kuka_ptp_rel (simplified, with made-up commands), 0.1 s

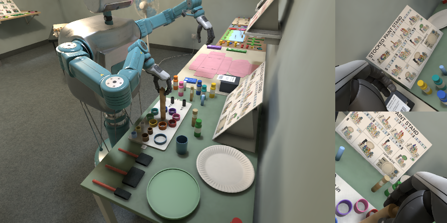R joints 91 20 -81 136 50 -111 101, 393 -36 944, 0 0 -100, 100 6 0, 20, tips 16 30 124, 21 63 125, 4 65 125. L joints 115 88 -78 117 94 -78 14, 449 385 1072, 0 0 -100, -96 29 0, 43, tips 15 -18 124, 21 -76 126, 4 -77 125. Torso joints 238. Base. Camera 777 -722 1419, -37 70 -61, 89 45 -1

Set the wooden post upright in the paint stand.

R: GRIP(4.7)
